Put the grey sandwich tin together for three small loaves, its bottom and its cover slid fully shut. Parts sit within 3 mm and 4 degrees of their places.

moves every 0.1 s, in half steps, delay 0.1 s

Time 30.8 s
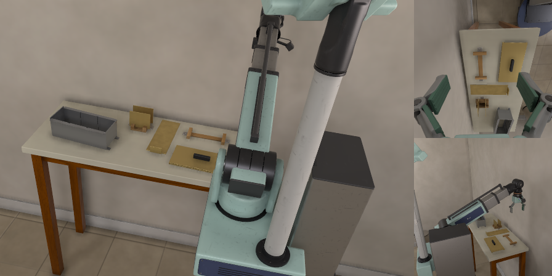C535 R570669609500600500484500401096e566622586

hold
B495500500
B482500500
B467500500
B458501500
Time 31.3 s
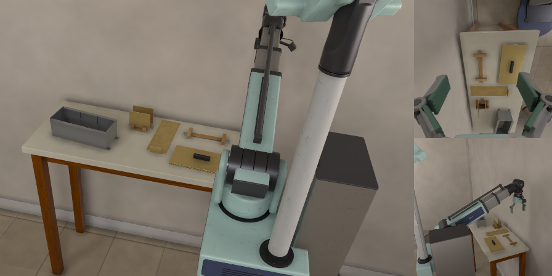C535 R577669608500600500484500401096e573622585

B459501500
B471500500
B487500500
hold
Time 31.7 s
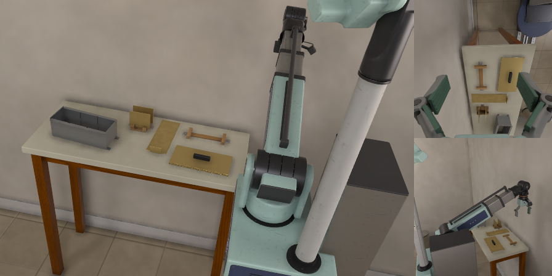C535 R591669605500600500484500401096e587622583

hold
hold
hold
hold
R490506498500500500460
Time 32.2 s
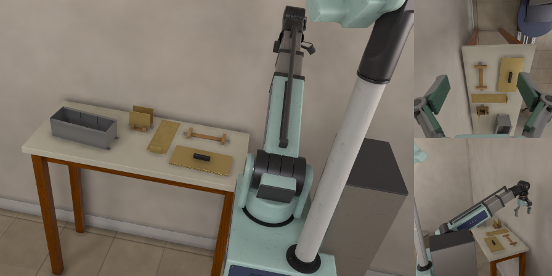C535 R589669605500600500484500401096e586622583

R477512495500500500460
R450526492500500500460
R427538489500500500460
R403550485500502500482
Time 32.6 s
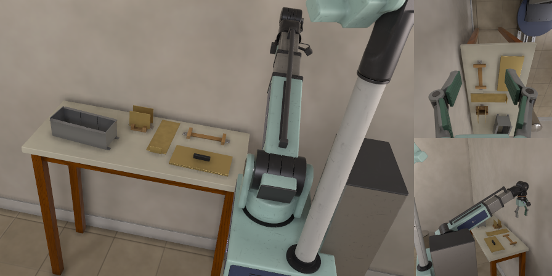C535 R584672605500600500484500401056e579626581

R383558480
R373564479
R371568478
R371568478500502502500
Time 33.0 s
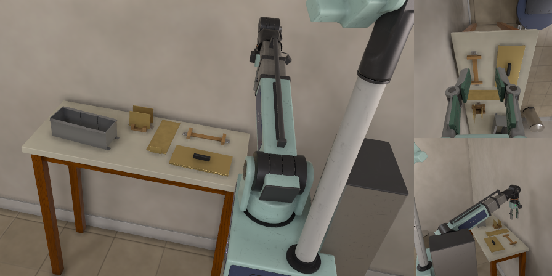C535 R563683601501600500484500401038e561636577

R369568478
R369568478500502502500
R369568480
R371570480500502502500
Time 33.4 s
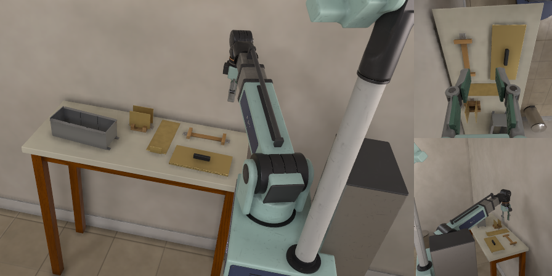C535 R540696597501600500482500402038e542646573

R371570480
R371570478500502502500
R371572480
R373574479500502502500
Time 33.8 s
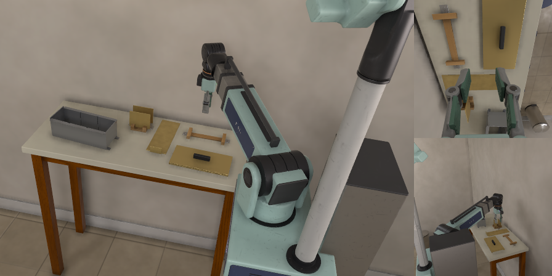C535 R516708593500600500481500402038e523657570

R376578481
R378580481
R380584480500502500500
R388590481
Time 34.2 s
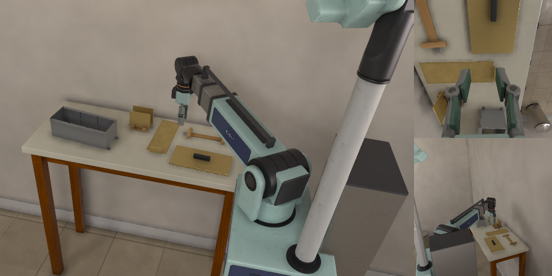C535 R497721590500600500481500402038e509666568

R398596483
R423596488
R450588492
R475568496
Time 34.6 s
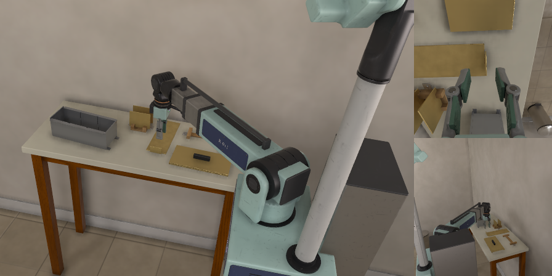C535 R478738586501600500480500402038e492680566

R490546500
R498524500
R500510500
hold
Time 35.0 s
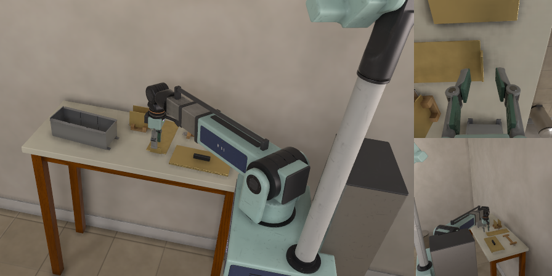C535 R475748586501600500480500402038e489688566

hold
R500506500
R500516502
R500530502
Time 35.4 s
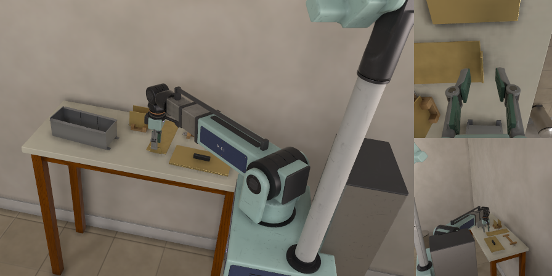C535 R475749586500600500480500402038e490689566

R500538502
R500536500
R500528500500500502462
R500516500
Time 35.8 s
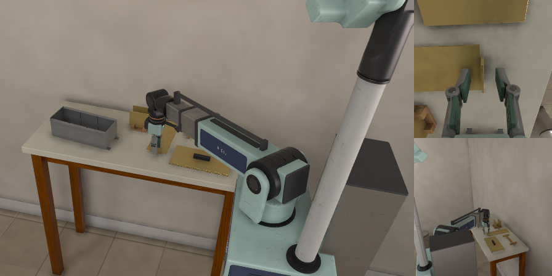C535 R475755586500600500480500402038e490695566

R500508500
R500504500
hold
hold
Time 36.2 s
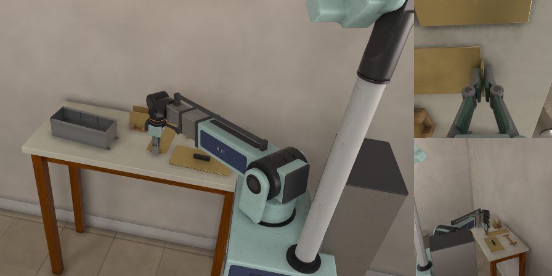C535 R475756586499600500480500402004e490696566

hold
hold
R500490500
R500476500
R502458500
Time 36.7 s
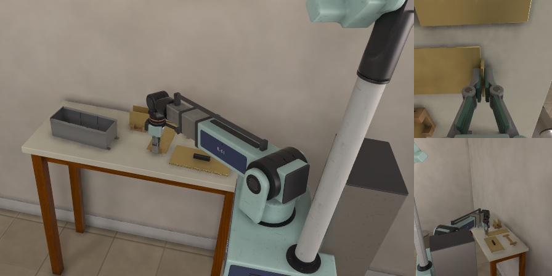C535 R475755586499600500480500402004e490694567

R504442499502498500500
R516428496502492500500
R527418492502484500500
R547408487502470500500
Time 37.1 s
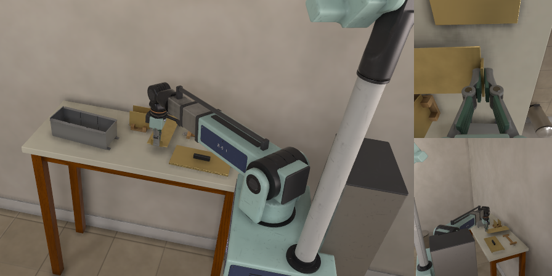C535 R477743586499600500484500401004e492684566

R558404481502456500500
R557414479502446500500
R551432478500440500500
R543456479500438498500
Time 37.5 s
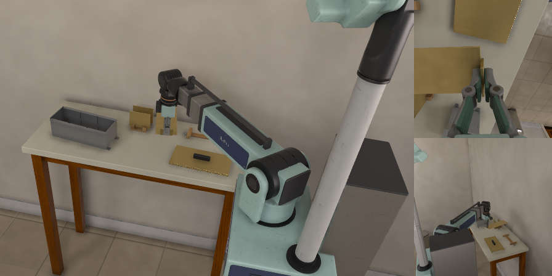C535 R486729582499600500511500401004e499674562

R535472478500436498500
R529486477502438500500
R525498478502438500500
R521512479502438500500
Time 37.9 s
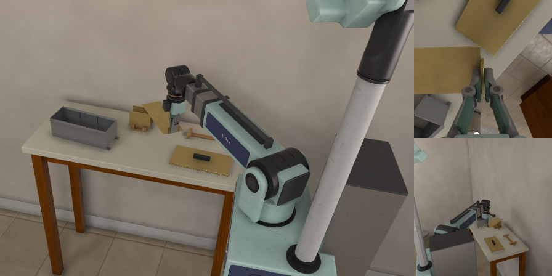C535 R493724578500600499553499415004e507669558

R517526479502438500500
R513542480502438500500
R509558480502438502500
R501574484502444502500
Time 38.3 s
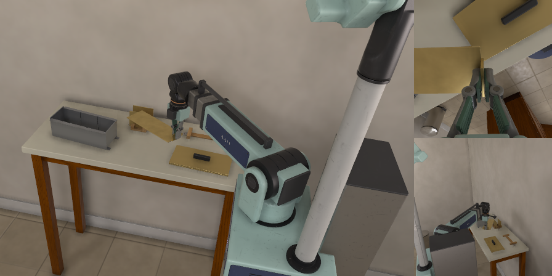C535 R495731574501600499582499442004e509675554

R494580489500452500500
R489576494500468500500
R484564499500482502500
R484548500502492502500
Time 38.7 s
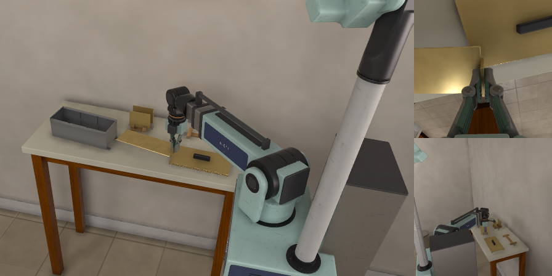C535 R494745573501600499593498463004e507686553

R486534502
R492520503
hold
R500500500
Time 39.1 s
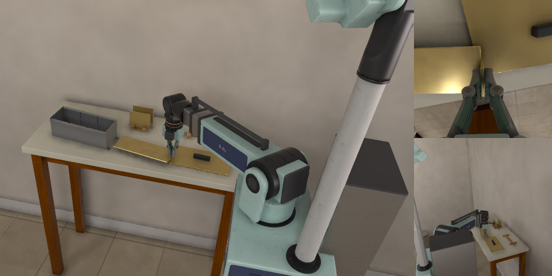C535 R492750573501600500593498464004e505690553

hold
R500498500500500502500
R498500500
R494504501
R488508502
R484512504
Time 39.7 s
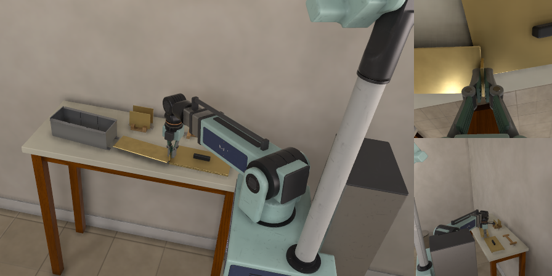C535 R491751573501600499593499464004e505691553

R481512507
R479510507
R479508505
R482508503503500504500
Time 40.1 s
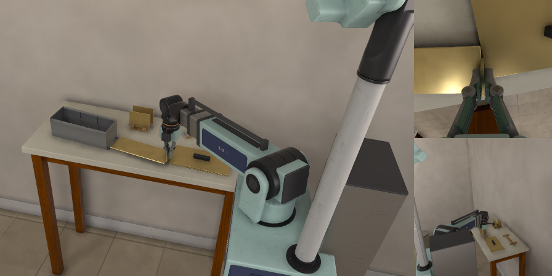C535 R488753574501600499593499464004e501692555

R484506502
R488504498
R490502498500498502500
R492502501500496502500
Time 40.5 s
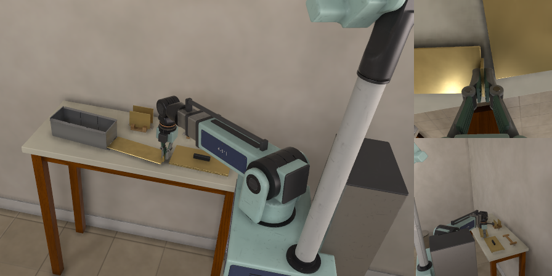C535 R485754575500600500593500464004e500693554

R491500507500496502500
R490500514500494502500
R489500518500492502500
R487502520500490502500
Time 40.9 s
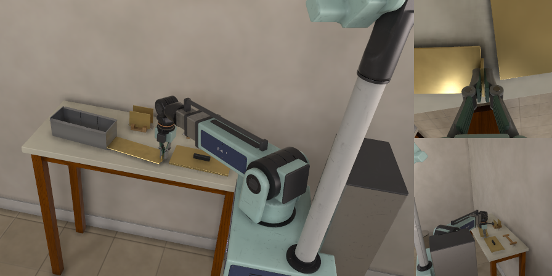C535 R484754576500600500594500466004e498694557

R483502521500490502500
R479500521500492502500
R477500520500494502500
R476500518502494502500
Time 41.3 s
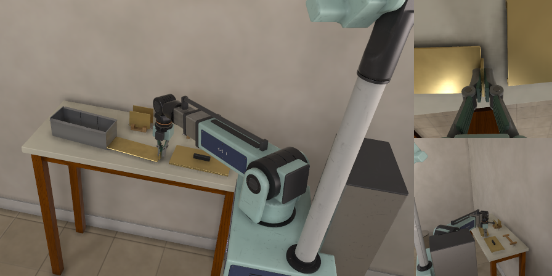C535 R481755580499600500596501470004e496694560

R480500513
R489500508
hold
R498500500500500502500
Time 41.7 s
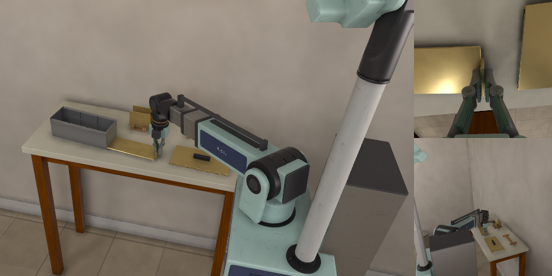C535 R477755582499600501596501473004e493694562

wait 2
R500498500
hold
R492498503
R479498507
R457498513
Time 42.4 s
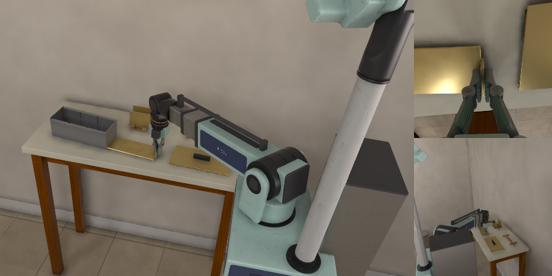C535 R477755582499600501596502473004e493694562

R440498517
R426498522
R421498524
R417498523
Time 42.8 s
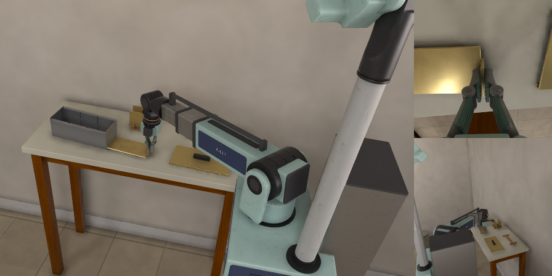C535 R467755585499600501596501473004e484694566

R417498523
R417498523
R417498525
R419498525
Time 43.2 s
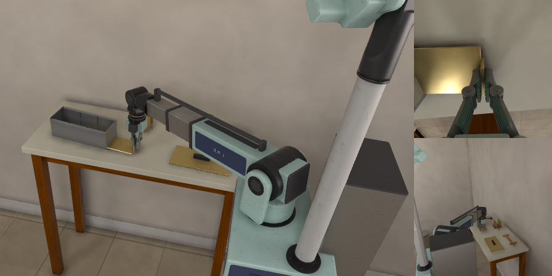C535 R451755590499600500596501473004e466695572

R424498522
R442498515
R461498510
R481498505
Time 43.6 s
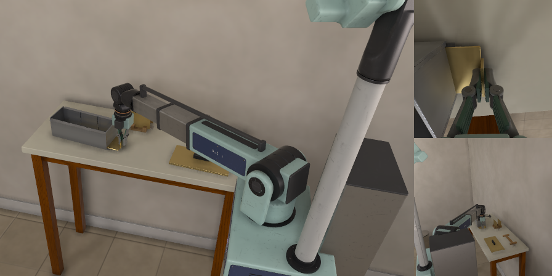C535 R439755593499600500596501473004e457695575

hold
hold
hold
R500500500500500500510
R500500500500500500507
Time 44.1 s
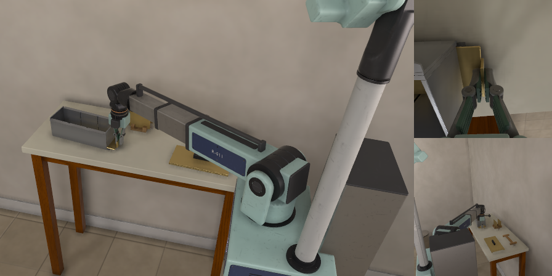C535 R436755594499600501596502473004e455695576

hold
hold
R500494500
R500484500
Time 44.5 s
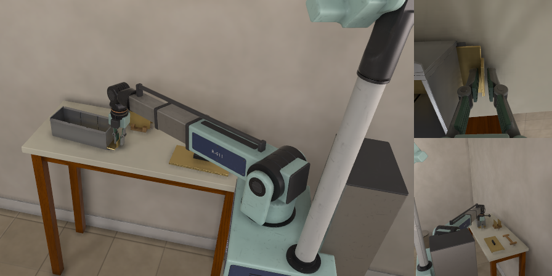C535 R436755594499600501596502473013e455695576

R502472500500500502500
R504462499501500504500
R512466498504500512487
R523478494505500521500
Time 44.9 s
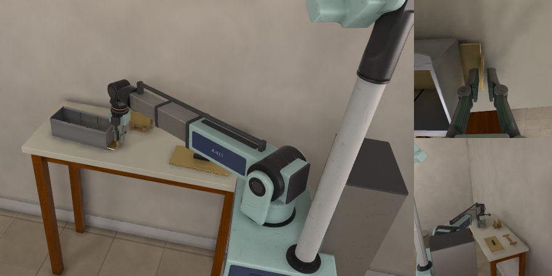C535 R437750594497600501596503473013e457690575

R531496491509500529500
R529510491509500531500
R516520496509500529500
R498526500508500525500
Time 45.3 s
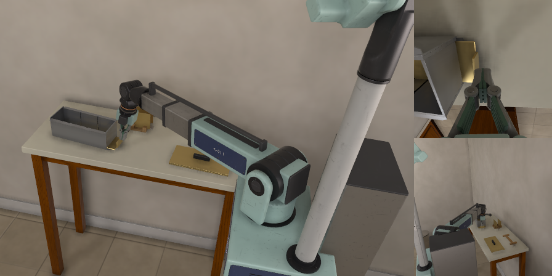C535 R441749593482598505595518473000e468690572

R483520505505500517500
R467512509
R459504512501500504500
R459502512
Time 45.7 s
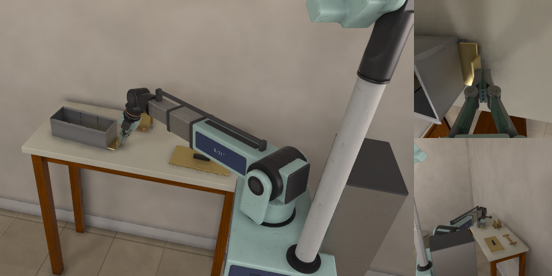C535 R438753593471595508592530474000e470695571

R467500509
R475500508
R483500505
hold
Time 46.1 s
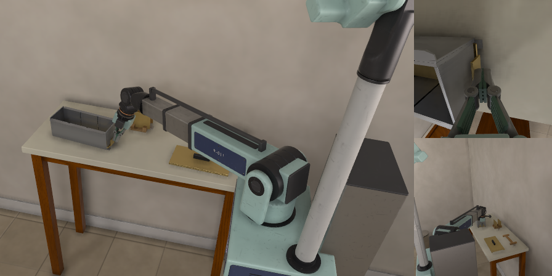C535 R432753595470595508591531474000e466695573

hold
hold
R504490499500500498500
R512478496499500494500
R519454495496500488500
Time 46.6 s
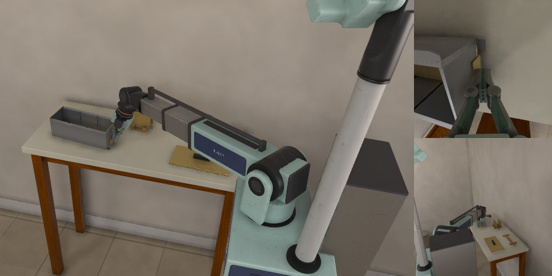C535 R432752595471595508592530474000e466694573

R525434492495500483500
R523412494492500477500
R522402497492502473536
R519412503492508475500
